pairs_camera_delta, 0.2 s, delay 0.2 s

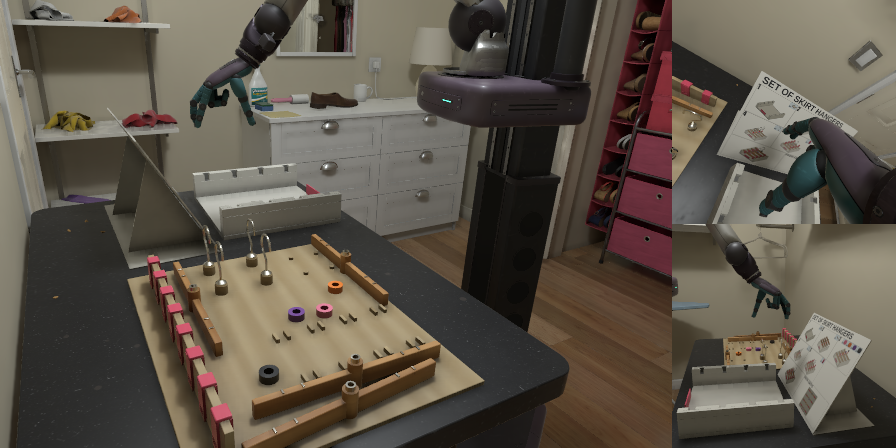R -246 -228 1096, -3 93 38, -96 8 -27, 96, tips 15 -12 123, 23 106 124, 6 106 125, -10 40 67, -21 39 60. Base. Camera 1223, 3 -93 -37

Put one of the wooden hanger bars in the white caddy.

position x=-2 y=+43 z=+18 rotation rx=+0.0 ry=+0.0 rz=+0.1 thumb thumb_x=+0 thumb_y=+0 thumb_z=+0 index index_x=+0 index_y=+0 index_z=+0 middle middle_x=+0 middle_y=+0 middle_z=+0 ring ring_x=+0 ring_y=+0 ring_z=+0 little little_x=+0 little_y=+0 little_z=+0 | base forward=+0 left=+0 turn_left=+0.0
